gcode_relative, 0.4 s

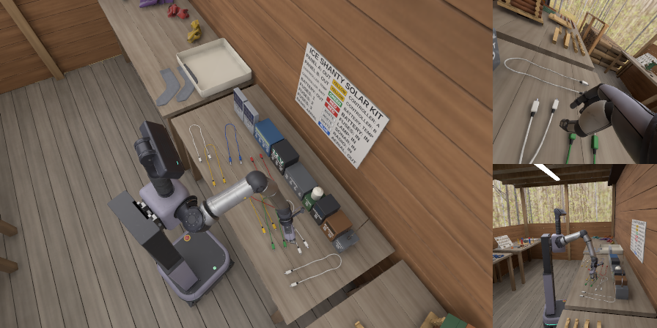R 398 -458 884, 24 -24 -94, -72 -70 0, 14, tips 12 20 104, 13 58 105, 5 36 62, -9 33 55. Base. Camera -97 -586 2340, 37 36 -86, 70 -71 1

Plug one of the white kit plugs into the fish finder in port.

G91 G1 X1.8 Y4.5 Z-11.0 A-11.6 B-8.0 C-29.4 S14.6
